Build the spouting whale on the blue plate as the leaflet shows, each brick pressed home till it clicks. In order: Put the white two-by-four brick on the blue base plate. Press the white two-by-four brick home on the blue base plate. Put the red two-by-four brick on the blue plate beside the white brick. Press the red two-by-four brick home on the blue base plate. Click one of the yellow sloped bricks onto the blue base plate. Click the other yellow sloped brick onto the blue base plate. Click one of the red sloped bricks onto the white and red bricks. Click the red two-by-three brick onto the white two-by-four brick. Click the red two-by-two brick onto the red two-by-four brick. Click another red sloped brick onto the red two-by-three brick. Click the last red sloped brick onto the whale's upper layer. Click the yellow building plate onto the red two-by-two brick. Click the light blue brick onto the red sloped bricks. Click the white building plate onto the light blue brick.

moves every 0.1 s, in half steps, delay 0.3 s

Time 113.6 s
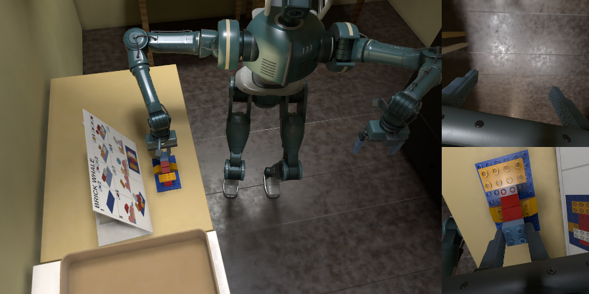C554 R456805458500600500403500477031e433719522 L629739419501600500600499502110e678694477

R504502499
R503502501
R501508502
R499514503
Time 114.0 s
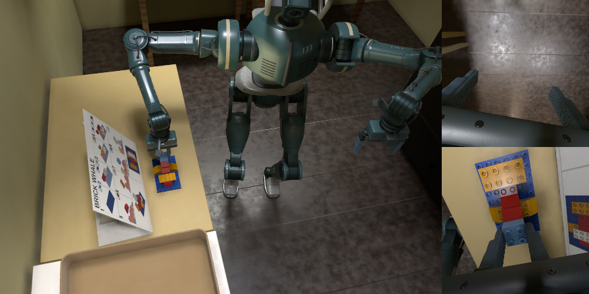C554 R456805457500600500403500477031e433720522 L629739419501600500600499502110e678694477

R499520503
R499524503
R499522503
hold
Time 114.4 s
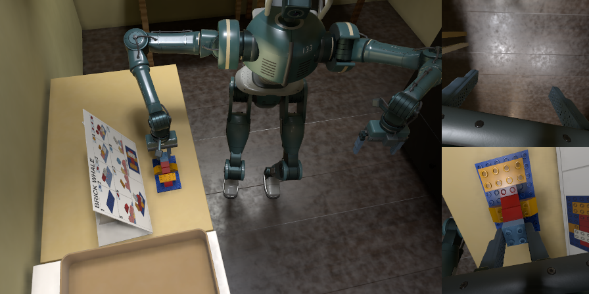C554 R456806457500600499403500477031e433720522 L630739419501600500600499502110e678694477

hold
R499512503
R499502503
R499500503
R499500503502500499515
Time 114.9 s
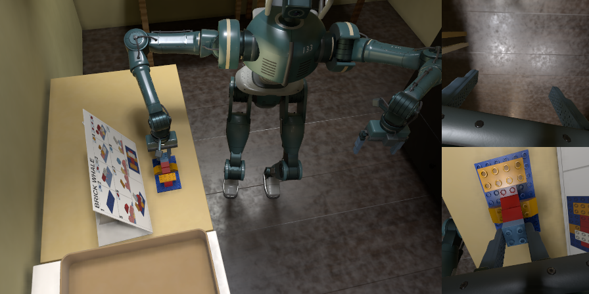C554 R456806457500600499403500477031e433720522 L630739419501600500600499502110e678694477

R500500500
hold
hold
R500494500
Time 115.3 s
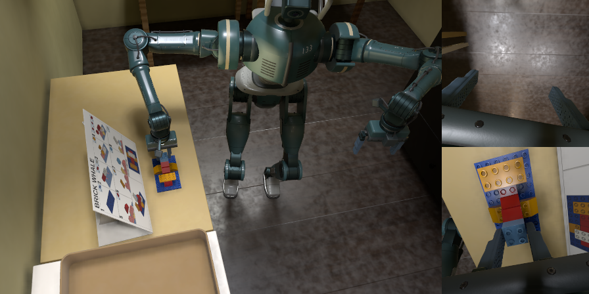C554 R456806458501600500403501477046e433720522 L629739419501600500600499502110e678694477

R497472503
R488452513501498502500
R464460542501494502500
R438484572500488500500
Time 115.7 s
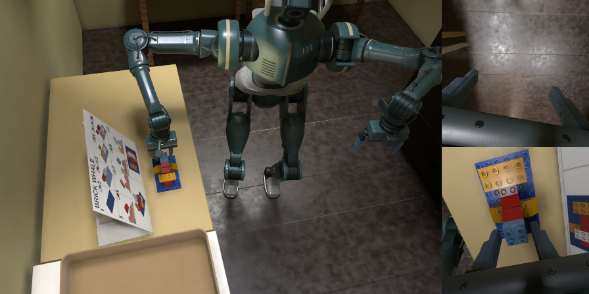C554 R455802458501600500403501477046e433718522 L629739419501600500600499502110e678694477

R423506588500486500500e520412552
R420516591500486500500e522434545
R418520594500486500500e521450541
R418520594502486499500
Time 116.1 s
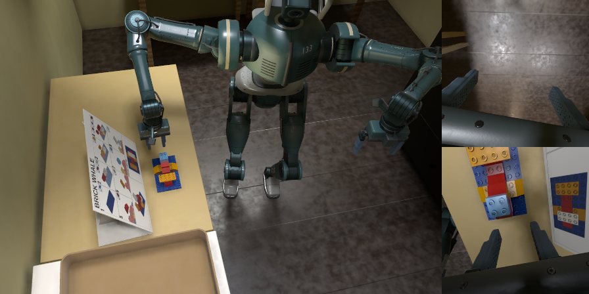C554 R445799471500600500404500471046e436701531 L629739419501600500600499502110e678694477

R418520594502484499500
R420520593500484500500
R418520592500484500500
R414520587502484499500
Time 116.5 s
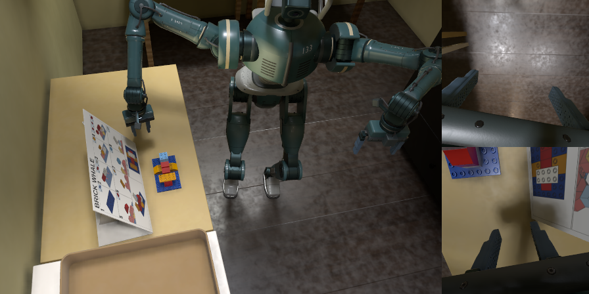C554 R427803490500600500408500461046e440693539 L629739419501600500600499502110e678694477

R403520574502484499500
R395520558500484500500e487550517
R387520533500486500500e481562500
R382518513501486502500e477568476
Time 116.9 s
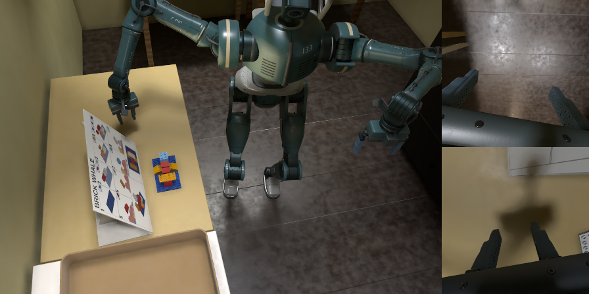C554 R406808510500600500413500451046e440695545 L629739419501600500600499502110e678694477

R387516499503486501500
R396516494502488499500
R410512491500492500500
R427510491501494502500
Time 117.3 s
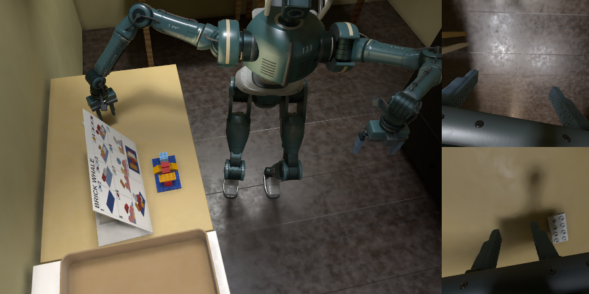C554 R382812513501600500418501443046e435710541 L629739419501600500600499502110e678695477

R453504493501494502500
R479502495
R494500500
hold
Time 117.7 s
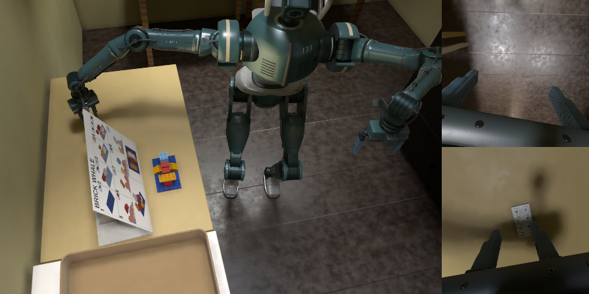C554 R369813511501600500421501439046e433723527 L629739419501600500600499502110e678694477

hold
R499514498
R497536497501502502500
R496548495
R497546497500502500460
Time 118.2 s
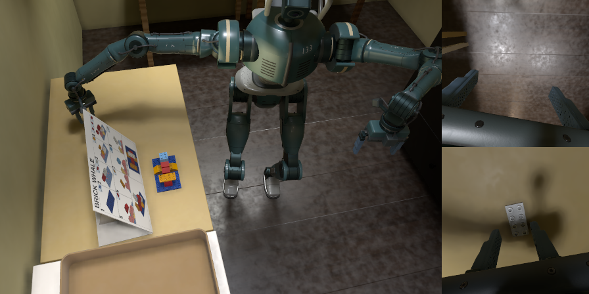C554 R368814511500600500421500439046e433724525 L629739419501600500600499502110e678694477

R500532500498502501460
R502516499498500501460
hold
hold
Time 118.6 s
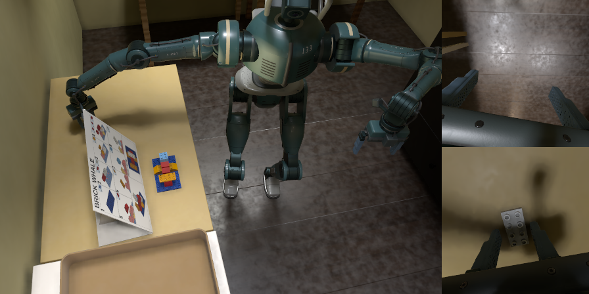C554 R368823511500600500420500440032e434733518 L629739419501600500600499502110e678694477

R504484501
R512458504502498499500
R530448507500492500500e493414572 Le500500500
R553462507500486500500e502416580
